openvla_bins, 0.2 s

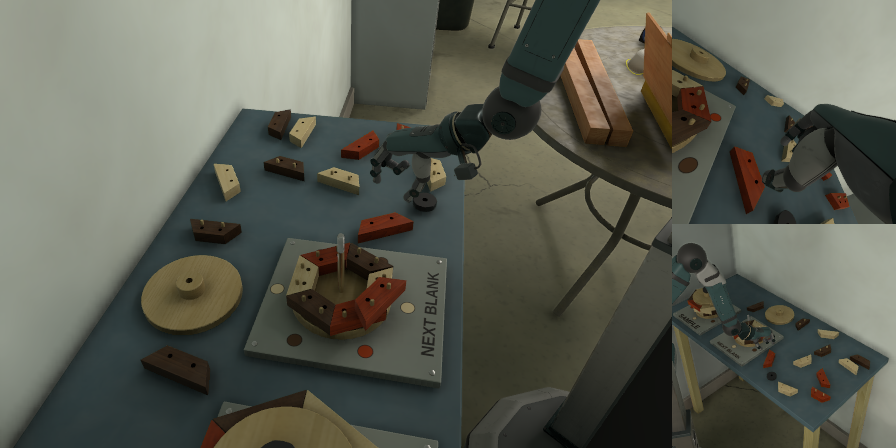R 97 -65 858, -20 67 72, -82 -51 25, 29, tips 15 16 125, 15 77 126, 7 44 74. Base. Camera 631, -1 -75 -66

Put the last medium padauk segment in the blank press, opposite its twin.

136 101 164 156 131 111 79 128 128 128 128 128 128 128 128 128 128 128 128
